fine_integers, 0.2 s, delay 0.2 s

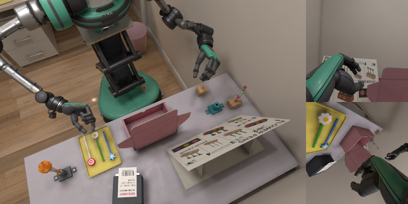R 535 -313 198, 100 3 -1, -3 90 -44, 8, tips 15 30 124, 15 63 125, 6 44 75, -10 40 66, -22 39 59. L 602 173 281, 42 -76 -50, -85 -13 -51, 26, tips 15 -26 125, 24 -68 125, 6 -67 125, -10 -40 66, -21 -39 60. Camera 924 -206 950, -42 21 -88, 51 86 -4
53480,-31294,19844,-3787,15474,-3333,824,1514,3025,12389,1519,6304,12527,623,4393,7450,-993,3992,6576,-2164,3898,5907,60185,17329,28149,16840,-19085,14387,2616,1511,-2623,12460,2385,-6782,12542,626,-6696,12537,-990,-4012,6589,-2108,-3868,5996

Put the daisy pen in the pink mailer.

52519,-30873,13920,-1633,19474,-5294,1011,1508,2907,12413,1470,6459,12552,617,4383,7459,-997,4002,6594,-2143,3899,5924,61664,14534,29640,17370,-20535,13679,2567,1517,-2717,12411,2380,-6758,12505,633,-6637,12494,-1075,-4023,6610,-2115,-3872,5948
